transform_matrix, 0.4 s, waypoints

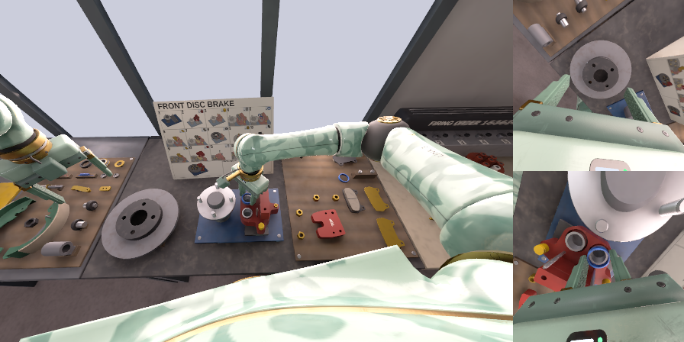R 386 -41 77, -8 11 -99, 82 57 -1, 39. L 431 367 224, -1 0 -100, 57 -82 0, 100. Base. Head -12 54. Camera 119 -15 594, 57 -12 -81, -21 -98 0
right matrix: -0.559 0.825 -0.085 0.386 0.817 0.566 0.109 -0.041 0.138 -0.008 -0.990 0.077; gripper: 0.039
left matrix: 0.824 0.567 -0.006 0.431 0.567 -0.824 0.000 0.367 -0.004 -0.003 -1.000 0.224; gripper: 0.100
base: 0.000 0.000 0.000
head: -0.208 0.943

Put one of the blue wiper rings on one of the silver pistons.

right matrix: -0.562 0.825 -0.059 0.385 0.822 0.565 0.068 -0.040 0.090 -0.010 -0.996 0.076; gripper: 0.000
left matrix: 0.824 0.567 -0.006 0.431 0.567 -0.824 0.001 0.367 -0.004 -0.004 -1.000 0.224
